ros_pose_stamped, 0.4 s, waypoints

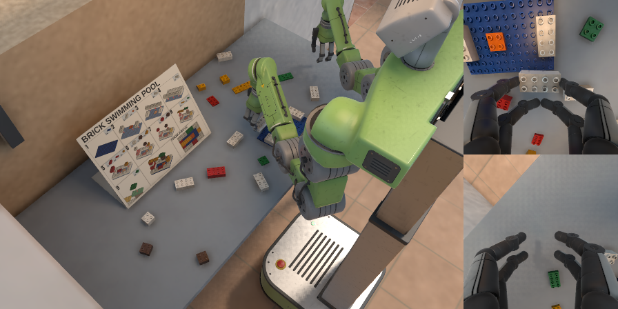R 472 -503 70, 0 0 -100, -77 63 0, 45, tips 18 -31 147, 18 30 147, -18 31 147, -18 -31 147. L 457 -57 67, 2 0 -100, -1 100 -1, 58, tips 18 35 147, 18 -39 147, -18 -8 141, -18 8 141. Base. Camera -88 746 1249, 36 -43 -82, -77 -64 0
right_pose: {position: {x: 0.4717, y: -0.5026, z: 0.0700}, orientation: {x: 0.428, y: -0.904, z: -0.002, w: 0.002}}
right_gripper: {position: 0.0450}
right_thumb: {thumb_x: 0.0184, thumb_y: -0.0305, thumb_z: 0.1466}
right_index: {index_x: 0.0184, index_y: 0.0304, index_z: 0.1467}
right_middle: {middle_x: -0.0184, middle_y: 0.0307, middle_z: 0.1469}
right_ring: {ring_x: -0.0184, ring_y: -0.0307, ring_z: 0.1469}
left_pose: {position: {x: 0.4569, y: -0.0570, z: 0.0672}, orientation: {x: -0.004, y: 1.000, z: -0.002, w: 0.008}}
left_gripper: {position: 0.0576}
left_thumb: {thumb_x: 0.0180, thumb_y: 0.0348, thumb_z: 0.1466}
left_index: {index_x: 0.0184, index_y: -0.0389, index_z: 0.1466}
left_middle: {middle_x: -0.0184, middle_y: -0.0079, middle_z: 0.1407}
left_ring: {ring_x: -0.0184, ring_y: 0.0078, ring_z: 0.1407}
base: {forward: 0.0000, left: 0.0000, turn_left: 0.000}

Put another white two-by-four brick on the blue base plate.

right_pose: {position: {x: 0.4727, y: -0.5028, z: 0.0698}, orientation: {x: 0.428, y: -0.904, z: -0.001, w: 0.002}}
right_gripper: {position: 0.0448}
right_thumb: {thumb_x: 0.0184, thumb_y: -0.0305, thumb_z: 0.1462}
right_index: {index_x: 0.0184, index_y: 0.0305, index_z: 0.1467}
right_middle: {middle_x: -0.0184, middle_y: 0.0308, middle_z: 0.1469}
right_ring: {ring_x: -0.0184, ring_y: -0.0308, ring_z: 0.1468}
left_pose: {position: {x: 0.4363, y: -0.0577, z: 0.0572}, orientation: {x: -0.053, y: 0.999, z: 0.001, w: -0.002}}
left_gripper: {position: 0.0426}
left_thumb: {thumb_x: 0.0180, thumb_y: 0.0164, thumb_z: 0.1427}
left_index: {index_x: 0.0184, index_y: -0.0108, index_z: 0.1406}
left_middle: {middle_x: -0.0184, middle_y: -0.0069, middle_z: 0.1398}
base: {forward: 0.0000, left: 0.0001, turn_left: 0.000}
